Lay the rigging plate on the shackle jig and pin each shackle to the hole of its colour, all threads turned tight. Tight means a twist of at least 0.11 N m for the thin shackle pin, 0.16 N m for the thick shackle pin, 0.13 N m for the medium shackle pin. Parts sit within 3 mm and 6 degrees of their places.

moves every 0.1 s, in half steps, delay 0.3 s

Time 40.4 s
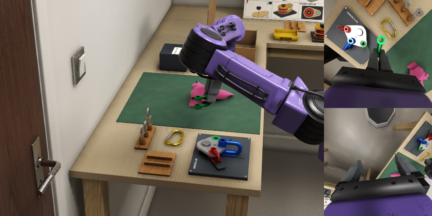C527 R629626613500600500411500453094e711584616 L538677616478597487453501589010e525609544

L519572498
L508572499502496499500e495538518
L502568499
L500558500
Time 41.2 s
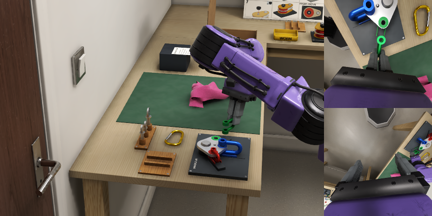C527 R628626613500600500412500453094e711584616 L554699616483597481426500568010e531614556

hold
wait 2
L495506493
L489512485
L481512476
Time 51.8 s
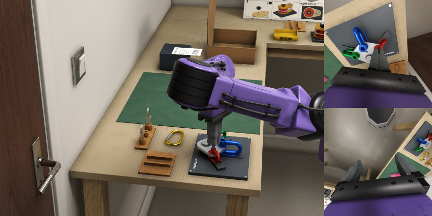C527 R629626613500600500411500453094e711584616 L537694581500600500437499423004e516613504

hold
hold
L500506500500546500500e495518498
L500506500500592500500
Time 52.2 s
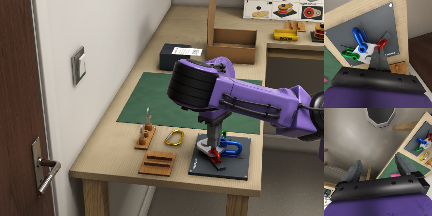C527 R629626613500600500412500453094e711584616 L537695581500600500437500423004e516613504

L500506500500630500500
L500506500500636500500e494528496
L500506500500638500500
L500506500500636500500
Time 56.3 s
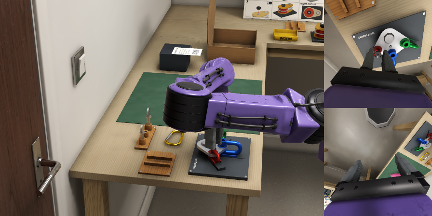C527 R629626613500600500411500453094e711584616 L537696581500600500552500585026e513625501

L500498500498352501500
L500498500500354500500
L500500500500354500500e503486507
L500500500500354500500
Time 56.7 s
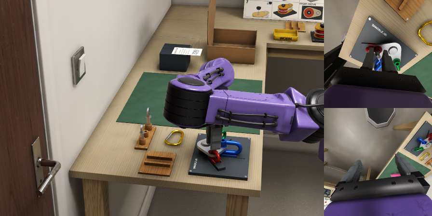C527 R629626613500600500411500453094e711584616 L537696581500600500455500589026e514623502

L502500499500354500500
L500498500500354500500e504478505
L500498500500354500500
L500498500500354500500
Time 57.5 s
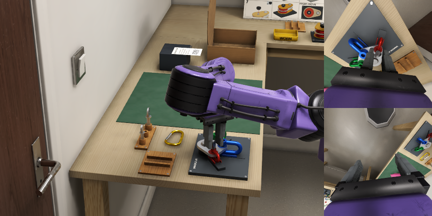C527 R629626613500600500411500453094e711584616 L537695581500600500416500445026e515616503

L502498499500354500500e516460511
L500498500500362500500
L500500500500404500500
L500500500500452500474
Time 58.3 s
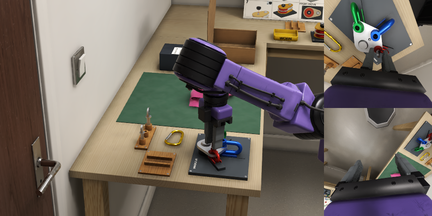C527 R629626613500600500411500453094e711584616 L537695581500600500554500416005e520603507

hold
L500500500500546500500e487526490
L500500500500592500500
L500500500500628500500
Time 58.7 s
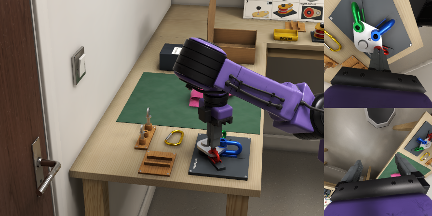C527 R629626613500600500412500453094e711584616 L537695581500600500553500415004e520604507

L500500500500634500500e485540485
L500500500500636500500
L500500500500636500500
L500500500500636500500e490532491
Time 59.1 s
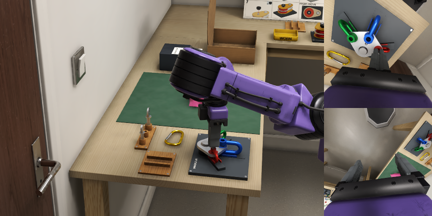C527 R628626613500600500412500453094e711584616 L537695581500600500492500400004e517610505

L500500500500636500500
L500500500500636500500
L500500500500636500500e494526496
L500500500500636500500
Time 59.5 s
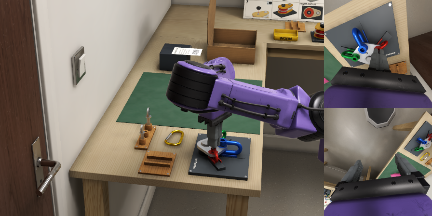C527 R629626613500600500412500453094e711584616 L537695581500600500427500431004e516614504

L500500500500636500500
L500500500500636500500
L500500500500636500500
L500500500500636500500e497518497
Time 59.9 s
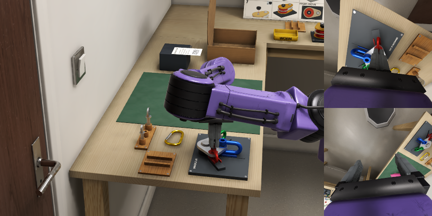C527 R629626613500600500412500453094e711584616 L537695581500600500402500518004e514620502

L500500500500636500500
L500500500500636500500
L500500500500636500500
L500500500500636500500
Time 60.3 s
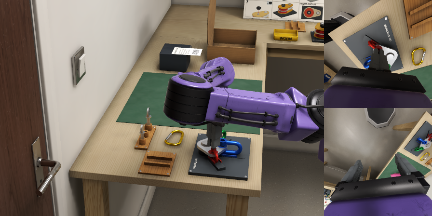C527 R629626613500600500412500453094e711584616 L537695581500600500439500579004e514621502

L500500500502636499500
L500500500502636499500e498518495
L500500500502636499500
L500500500500636500500
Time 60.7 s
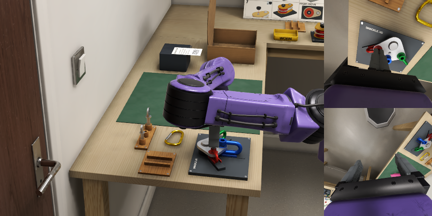C527 R629626613500600500411500453094e711584616 L537695581500600499518501598004e513624502

L500502500500636500500
L500502500500636500500
L500500500500636500500
L500500500502636499500
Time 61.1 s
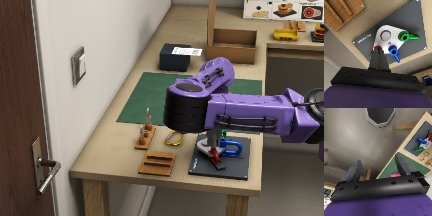C527 R629626613500600500411500453094e711584616 L537695581500600500585500553004e513626501

L500500500500628500500
L500500500500590500500
L500500500500544500522
L500500500500512500500
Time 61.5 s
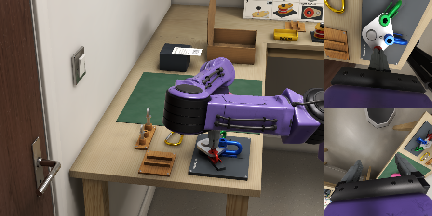C527 R629626613500600500412500453094e711584616 L537696581500600500596500473004e513627501

hold
hold
hold
hold
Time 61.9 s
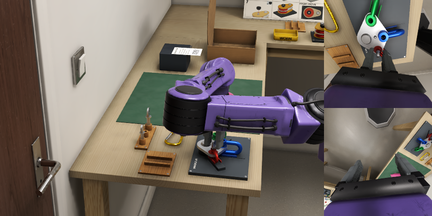C527 R629626613500600500411500453094e711584616 L537696581500600500584500446026e513627501

L500500500500450500500e499506498
L500500500500400500500
L500500500500362500500
L500500500500354500500
L502500499500354500500
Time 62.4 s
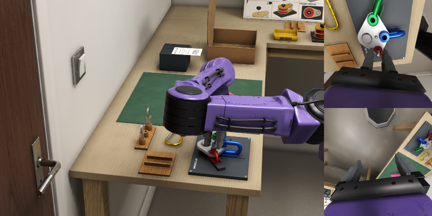C527 R629626613500600500412500453094e711584616 L537696581500600500591500459026e513628501

L502500499500352500500
L502500499500354500500
L500500500500354500500e502494504
L500500500500354500500
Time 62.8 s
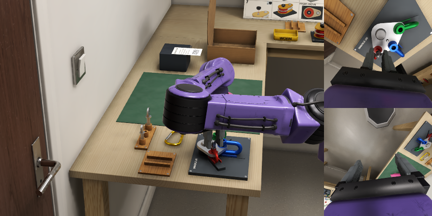C527 R629626613500600500412500453094e711584616 L537696581500600500590500544026e513626501

L500500500500354500500
L500500500500354500500
L500500500500354500500e502490505
L500500500498352501500
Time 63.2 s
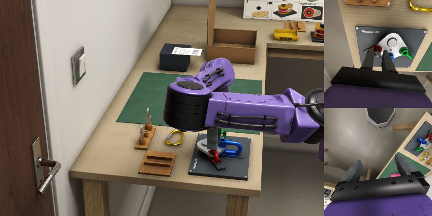C527 R629626613500600500412500453094e711584616 L537696581500600500510500600026e513624502

L500498500500352500500
L500498500500354500500
L500500500500354500500e503486501
L500500500500354500500
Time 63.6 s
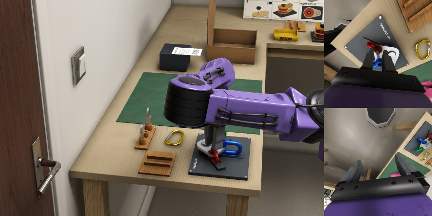C527 R629626613500600500412500453094e711584616 L537696581500600500436500577026e514623502

L500500500500354500500
L500500500500354500500e504478505
L500500500500354500500
L500500500500354500500
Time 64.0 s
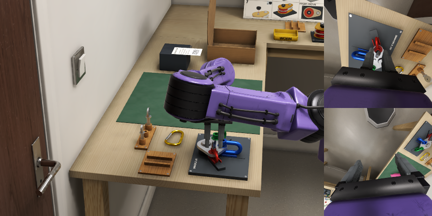C527 R629626613500600500411500453094e711584616 L537696581500600500400500498026e514620503

L500498500500354500500e509472505
L500500500500354500500
L500500500500352500500e510470509
L500500500500352500500
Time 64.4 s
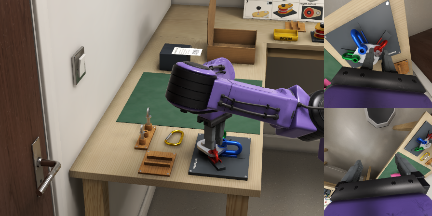C527 R628626613500600500411500453094e711584616 L537696581500600500439500421026e515615504

L502498499502362499500e515462509
L500498500502404499500
L502498499500452500474
L500500500
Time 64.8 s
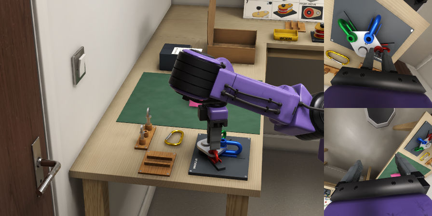C527 R628626613500600500412500453094e711584616 L537696581500600500535500406026e518607506

hold
hold
hold
hold
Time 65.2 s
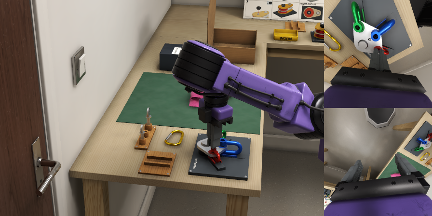C527 R629626613500600500412500453094e711584616 L537696581500600500554500416004e519605507

L500500500500546500500e492520491
L500502500500594500500
L500502500500628500500e482544484
L500502500500634500500
L500502500500636500500
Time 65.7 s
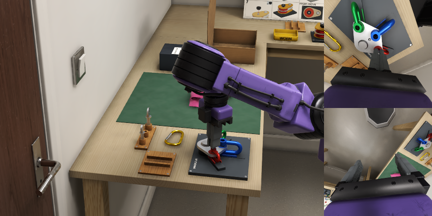C527 R629626613500600500411500453094e711584616 L537696581500600500542500409004e518608506

L500502500500636500500e489534490
L500502500500636500500
L500502500500636500500
L500502500500636500500e493526494
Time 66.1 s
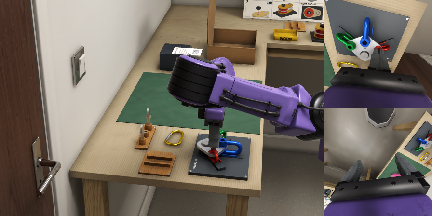C527 R629626613500600500412500453094e711584616 L537696581500600500472500404004e516612505

L500502500500636500500
L500502500500636500500
L500502500500636500500
L500502500500636500500e496520495
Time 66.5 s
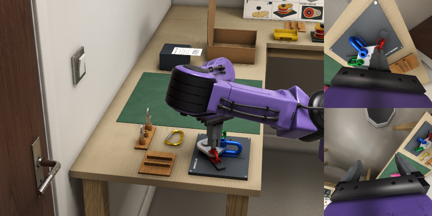C527 R629626613500600500411500453094e711584616 L537696581500600500410500457004e515617503

L500502500500636500500
L500502500500636500500
L500502500500636500500
L500502500500636500500e497518499
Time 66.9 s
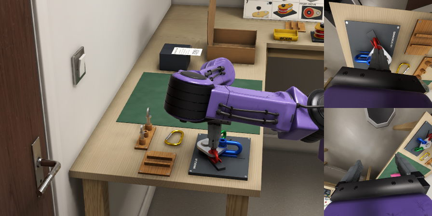C527 R629626613500600500412500453094e711584616 L537696581500600500408500538004e514620502

L500502500500636500500
L500502500500636500500
L500502500500636500500
L500502500500636500500
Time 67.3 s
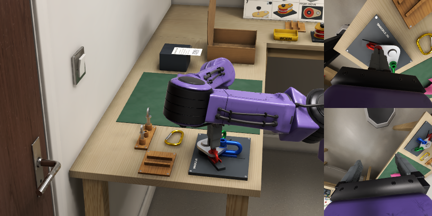C527 R629626613500600500412500453094e711584616 L537696581500600500476500597004e513624502

L500502500500636500500
L500502500499636498500
L500502500499636498500e498512496
L500502500500636500500
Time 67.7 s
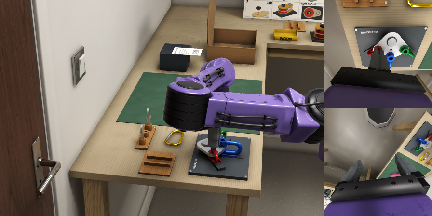C527 R629626613500600500412500453094e711584616 L537696581500600500547500588004e513625502

L500502500500636500500
L500502500500636500500
L500502500500628500500
L500502500500590500500
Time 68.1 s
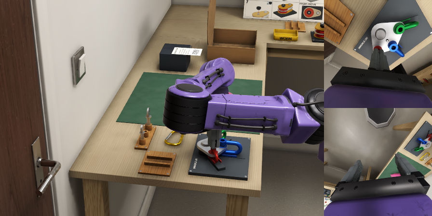C527 R629626613500600500412500453094e711584616 L537696581500600500599500514004e513627501

L500502500500546500522
hold
hold
hold
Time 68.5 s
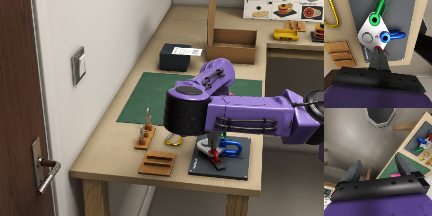C527 R629626613500600500412500453094e711584616 L537696581500600500587500451004e513628501

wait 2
L500498500500450500500e499504498
L500500500500400500500
L500500500500360500500
L500500500500354500500
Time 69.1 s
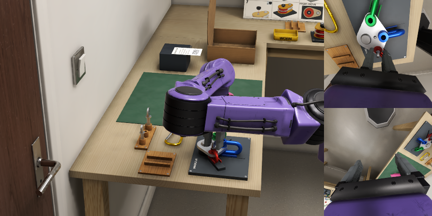C527 R629626613500600500412500453094e711584616 L537696581500600500584500446026e513628501

L500498500500354500500
L500500500500354500500
L500500500500354500500e501494502
L500500500500354500500
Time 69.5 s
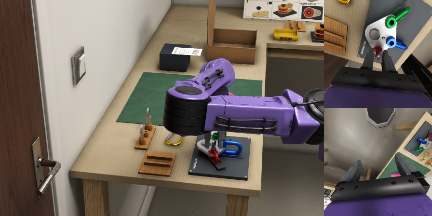C527 R628626613500600500412500453094e711584616 L537696581500600500599500513026e513627501

L500500500500354500500
L502500499500352500500
L502500499500352500500
L500500500500354500500e502490504
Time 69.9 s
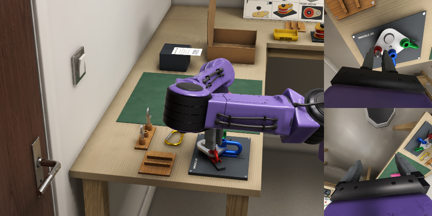C527 R629626613500600500412500453094e711584616 L537696581500600500542500591026e513625501

L500500500500354500500
L500500500500354500500
L500500500500354500500
L500498500499354498500e503486503
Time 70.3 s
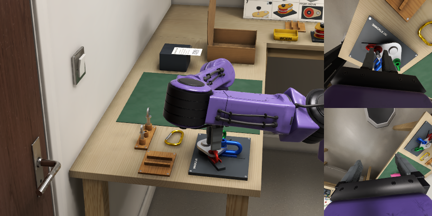C527 R629626613500600500411500453094e711584616 L537696581500600500465500594026e513623502

L500498500499354498500
L500500500500354500500
L500500500500354500500e504478505
L500500500500352500500
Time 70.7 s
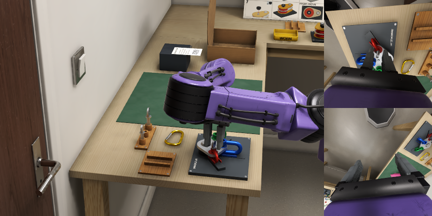C527 R629626613500600500411500453094e711584616 L537696581500600500405500531026e514620502

L500500500500352500500e505480507
L500500500500354500500
L502500499500354500500
L500498500500354500500e510468509
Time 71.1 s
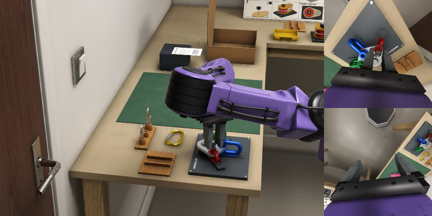C527 R629626613500600500412500453094e711584616 L537696581500600500423500436026e515616504

L500498500500354500500
L500500500500362500500
L500500500500404500500e512470508
L500500500500452500474
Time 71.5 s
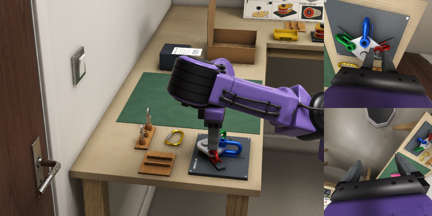C527 R629626613500600500411500453094e711584616 L537696581500600500502500400026e517610505

hold
hold
hold
hold
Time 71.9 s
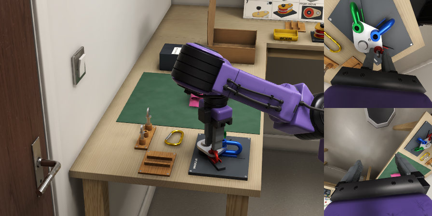C527 R629626613500600500411500453094e711584616 L537696581500600500554500416004e519606507

hold
L500500500500546500500
L500500500500592500500e487530490
L500500500500628500500
L500500500500634500500
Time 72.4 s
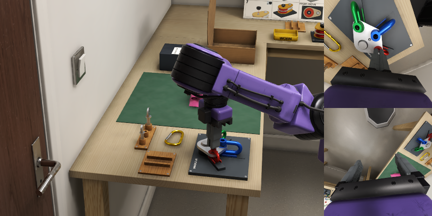C527 R629626613500600500412500453094e711584616 L537696581500600500553500415004e518606507

L500500500502636499500e489538490
L500500500500636500500
L500500500500636500500
L500500500500636500500e493526494
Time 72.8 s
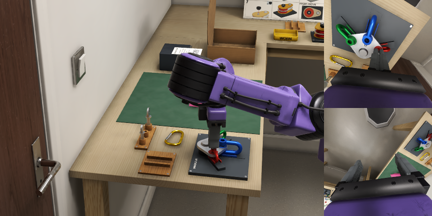C527 R628626613500600500412500453094e711584616 L537696581500600500492500400004e516611505

L500500500500636500500
L500502500500636500500
L500502500500636500500e495520493
L500502500500636500500
